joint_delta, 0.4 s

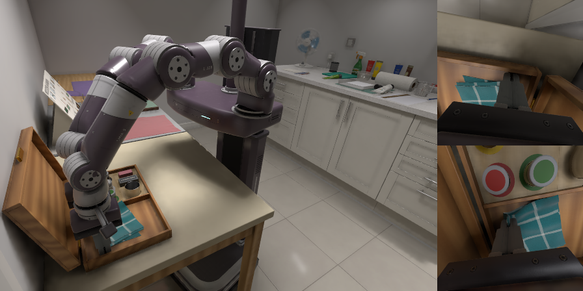R joints -27 73 12 45 0 49 -49, 544 54 33, 0 -1 -100, -97 24 0, 4. L joints -3 65 16 59 0 39 -102, 565 160 30, 0 -1 -100, 97 -26 0, 3. Torso joints 762. Base. Camera 673 612 532, -65 -60 -47, -69 72 6

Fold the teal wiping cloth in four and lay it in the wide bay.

R499500501501500498501516 L501499500501500500499517 B500500500
